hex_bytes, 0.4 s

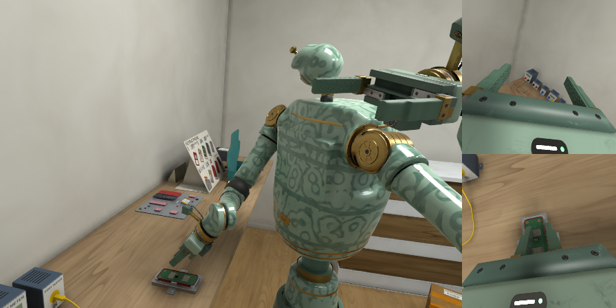R -130 541 830, -62 77 14, 23 1 97, 26. L 145 14 379, -94 7 -33, -34 -16 93, 110. Base. Camera 608, 2 24 97, 100 -6 0

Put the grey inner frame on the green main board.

9CCBF99288057F87FCB83800800800800800800000800800800
